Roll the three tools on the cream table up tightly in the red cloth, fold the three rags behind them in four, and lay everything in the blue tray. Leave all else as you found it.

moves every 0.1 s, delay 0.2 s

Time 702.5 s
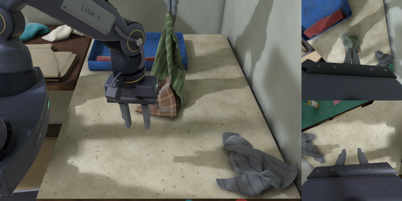C536 R493624390510599500403510521036e441514352 L517586476505600500586495449003e437523491

hold
L499499499
hold
hold
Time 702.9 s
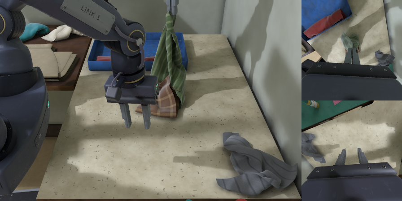C536 R493624390510599500403510521036e441514352 L517586476506600500586495448003e437523491

hold
hold
hold
hold
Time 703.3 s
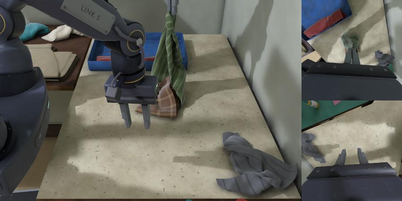C536 R493624390510599500403510521036e441514352 L517586476505600500586495448003e437523491

hold
hold
hold
hold
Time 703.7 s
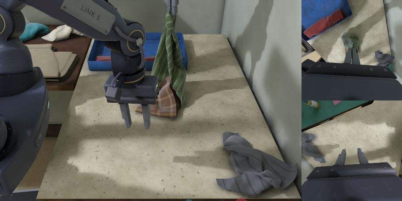C536 R493624390510599500403510521036e441514352 L517586476505600500586495448003e437523491

hold
hold
hold
hold
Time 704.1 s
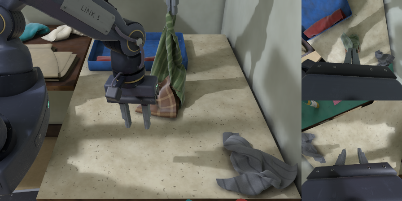C536 R493624390510599500403510521036e441514352 L517586476506600500586495448003e437523491

hold
hold
hold
hold
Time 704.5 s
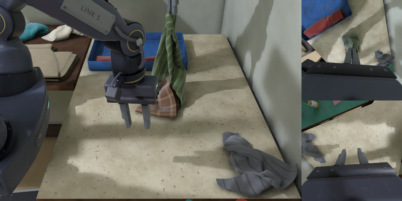C536 R493624390510599500403510521036e441514352 L517586476506600500586495448003e437523491

hold
hold
hold
L497500500500499500500
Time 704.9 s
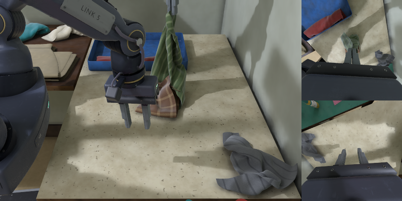C536 R493624390510599500403510521036e441514352 L517586476506600500586495448003e437523491

L495502502500498500500
L490504505500496500500
L486506507499495499500
L483507509499494499500
L480509510500493499500
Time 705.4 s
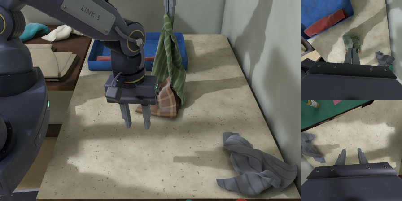C536 R493624390510599500403510521036e441514352 L514588477506600500588495452003e434521493

L479510510500493499500
L479510510499493499500
L480510510499493499500
L480511508500493499500
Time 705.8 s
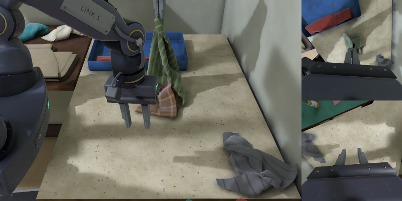C536 R493624390510599500403510521036e441514352 L506592482507600500592493461003e426518495

L480512506500494500500
L480513505499495500500
L481515504499495499500
L481516504500495499500
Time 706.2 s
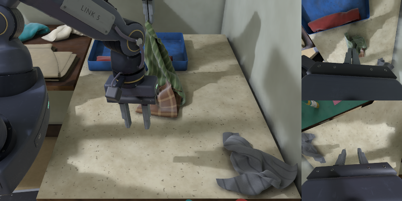C536 R493624390510599500403510521036e441514352 L498597485508600500595492470003e419515497

L481516503500495499500
L481516502500496499500
L480516502499495499500
L481516503499495499500
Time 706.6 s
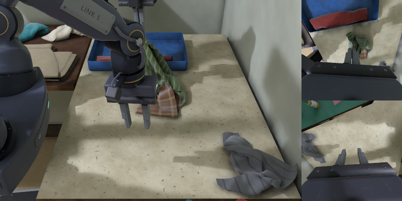C536 R493624390510599500403510521036e441514352 L490605486510599500597490477003e414514497

L481516503499495499500
L481517503500496499500
L481517502500496499500
L481517502500496499500
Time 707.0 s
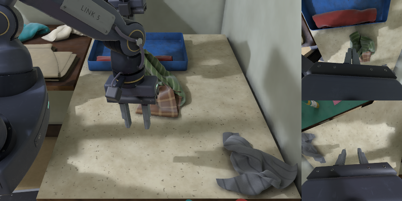C536 R493624390510599500403510521036e441514352 L484612487511599500598489483003e410513498

L482517502500496500500
L482518501500496500500
L483518500499497500500
L483518500499497500500
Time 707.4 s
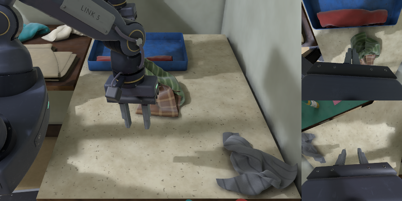C536 R493624390510599500403510521036e441514352 L476619488512599500599488488003e408512498

L483518501500497500500
L483518501500497500500
L484519500500497500500
L484519500500497500500
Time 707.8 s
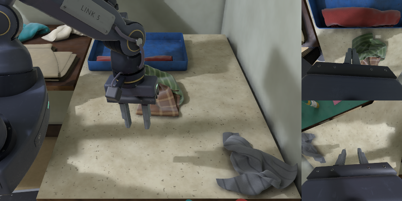C536 R493624390510599500403510521036e441514352 L470627489512599500599488492003e409513498

L484518500500498500500
L483518500500498500500
L484518499
L484518499500499500500
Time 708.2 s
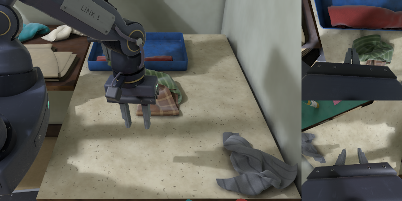C536 R493624390510599500403510521036e441514352 L463635489512599500599488496003e411514499

L485518499
L485517499
L486515498
L488513498
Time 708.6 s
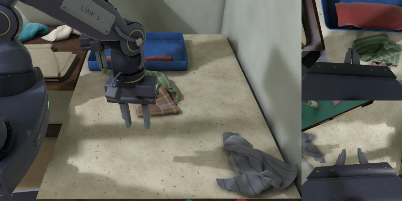C536 R493624390510599500403510521036e441514352 L457643489512599500599488497003e416515499

L491509499
L494506500
hold
hold
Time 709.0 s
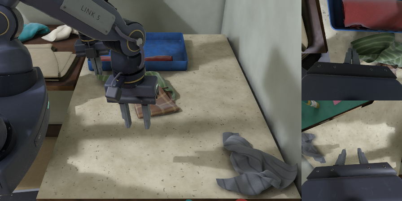C536 R493624390510599500403510521036e441514352 L454647488512599500599488497003e419516498

hold
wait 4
R499499504500500500510
R500499510
R502498519
